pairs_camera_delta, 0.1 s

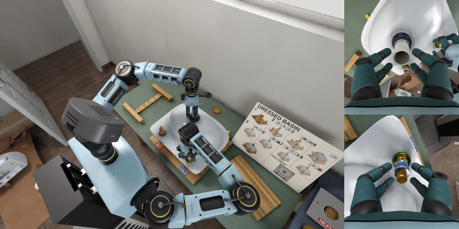R 86 202 905, 7 58 81, -97 22 -7, 38, tips 19 -27 131, 19 27 131, -19 27 131, -19 -27 131. L 98 -20 885, 7 58 81, -2 81 -58, 41, tips 19 28 131, 19 -29 131, -19 -28 131, -19 28 131. Base. Camera 1013, -7 -58 -81

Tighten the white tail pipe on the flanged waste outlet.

R: position x=+0 y=+0 z=+0 grip=-1 thumb thumb_x=+0 thumb_y=+0 thumb_z=+0 index index_x=+0 index_y=+0 index_z=+0 middle middle_x=+0 middle_y=+0 middle_z=+0 ring ring_x=+0 ring_y=+0 ring_z=+0 | L: position x=+3 y=+9 z=-7 rotation rx=-2.5 ry=-20.1 rz=-27.9 grip=+1 thumb thumb_x=+0 thumb_y=+0 thumb_z=+0 index index_x=+0 index_y=+0 index_z=+0 middle middle_x=+0 middle_y=+1 middle_z=-1 ring ring_x=+0 ring_y=+1 ring_z=+0
